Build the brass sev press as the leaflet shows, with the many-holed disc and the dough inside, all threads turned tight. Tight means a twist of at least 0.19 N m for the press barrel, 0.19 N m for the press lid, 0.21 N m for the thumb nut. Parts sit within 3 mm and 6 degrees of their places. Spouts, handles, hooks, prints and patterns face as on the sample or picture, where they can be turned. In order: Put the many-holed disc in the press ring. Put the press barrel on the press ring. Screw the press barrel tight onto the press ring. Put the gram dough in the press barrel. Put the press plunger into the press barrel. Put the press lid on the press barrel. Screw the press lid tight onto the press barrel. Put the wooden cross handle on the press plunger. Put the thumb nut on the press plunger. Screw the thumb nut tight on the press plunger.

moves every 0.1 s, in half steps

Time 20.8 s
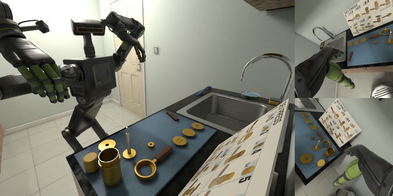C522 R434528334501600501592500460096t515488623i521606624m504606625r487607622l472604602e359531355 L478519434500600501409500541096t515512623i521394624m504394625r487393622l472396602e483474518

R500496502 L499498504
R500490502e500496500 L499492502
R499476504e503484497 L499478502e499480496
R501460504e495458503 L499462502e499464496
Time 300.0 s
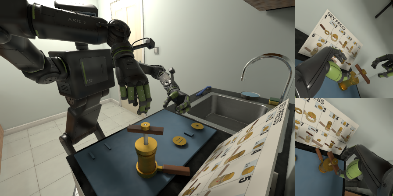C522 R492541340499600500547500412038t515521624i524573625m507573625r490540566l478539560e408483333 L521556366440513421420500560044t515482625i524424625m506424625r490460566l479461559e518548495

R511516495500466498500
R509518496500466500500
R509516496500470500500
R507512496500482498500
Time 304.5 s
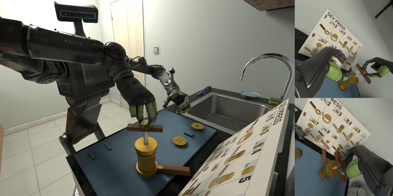C522 R496554338505600495568493427019t515530624i524564625m506565625r490542556l478541551e406491329 L521556366440513421420500560044t515482625i524424625m506424625r490460566l479461559e518548495

Rt500499500i500499500m500499500
Rt500498500i500502500m500502500
Rt500496500i500504500m500504500
Rt500490500i500510500m500510500r500499502l500499501
Rt500489500i500511500m500510499r501497503l501497503
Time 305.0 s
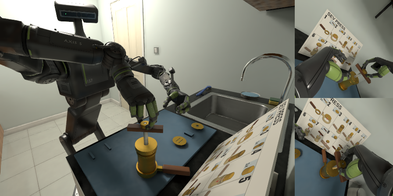C522 R496554338505600494568492427030t515525624i524569625m506570626r490542556l478541551e406491329 L521556366440513421420500560044t515482625i524424625m506424625r490460566l479461559e518548495

Rt500493500i500507500m500509499r500498506l501498505
Ri500502500m500502500r500499504
Ri500499500m500499500r500500503
Rr500500502l500501503
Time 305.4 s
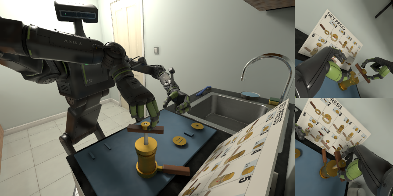C522 R496554338505600494568492427043t515518624i524576625m506577625r490540561l479539556e406491329 L521556366440513421420500560044t515482625i524424625m506424625r490460566l479461559e518548495

Rt500500501m500498500r500500502
Rr500500502l500500503
R500496500505500503500r500500502
R501490498510500508500r500500502
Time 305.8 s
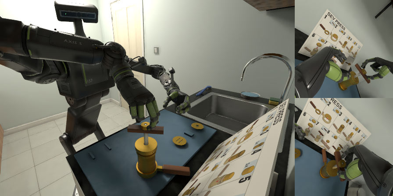C522 R496553338504600496568494427042t514518625i524575625m506575625r490540564l478539559e406491329 L521556366440513421420500560044t515482625i524424625m506424625r490460566l479461559e518548495

R503486497510500508500r500500502
R502486500505500505500
R498490500
hold
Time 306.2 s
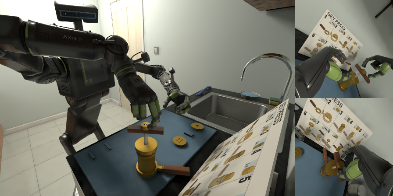C522 R497551337500600500568500427042t514518625i524575625m506575625r490540566l478539559e406491329 L521556366440513421420500560044t515482625i524424625m506424625r490460566l479461559e518548495

hold
R499498502
hold
R497504505
R493516506e504500501
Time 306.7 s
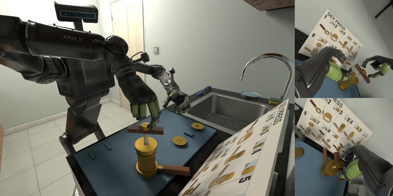C522 R496552338500600500568500427042t514518625i524575625m506575625r490540566l478539559e406491329 L521556366440513421420500560044t515482625i524424625m506424625r490460566l479461559e518548495

R490520509
R490510511
R490502509
R492496508
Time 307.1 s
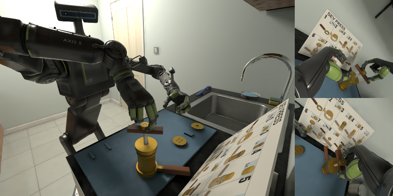C522 R495555339500600500568500427042t514518625i524576625m506576625r490540566l478539559e406491329 L521556366440513421420500560044t515482625i524424625m506424625r490460566l479461559e518548495

R494496508
R494496508
hold
Ri500498500
hold
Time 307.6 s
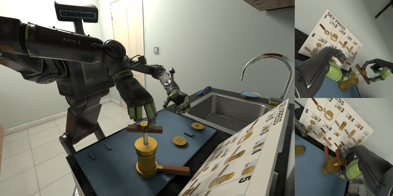C522 R494554340500600500568500427044t514518625i524577625m506577625r490540566l478539559e405491329 L521556366440513421420500560044t515482625i524424625m506424625r490460566l479461559e518548495

Rm500497500
Ri499497500
hold
R499498502m501497500
R499496502i500497500
R499496502
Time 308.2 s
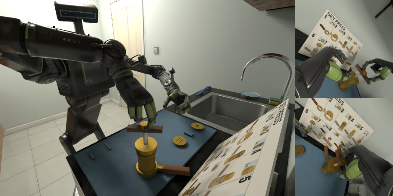C522 R494554340500600500568500427043t514518625i523576626m507576626r490540566l478539559e405491329 L521556366440513421420500560044t515482625i524424625m506424625r490460566l479461559e518548495

R498496500
R500496500m500497499
hold
R500496502
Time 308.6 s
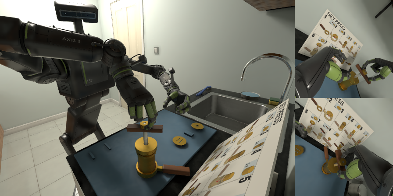C522 R494554339500600500568500427042t514518625i524574626m507575625r490540566l478539559e406491329 L521556366440513421420500560044t515482625i524424625m506424625r490460566l479461559e518548495

Rm499498499
R500498500i499499499
hold
R500498500m500499500
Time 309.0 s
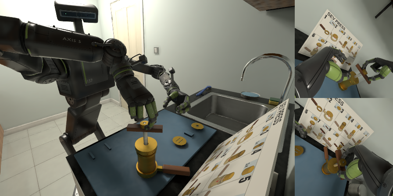C522 R495554339500600500568500427041t514518625i523574625m506574625r490540566l478539559e406491329 L521556366440513421420500560044t515482625i524424625m506424625r490460566l479461559e518548495

R503498497i500501500m501500500
R508498490
R508496490m500501500
hold
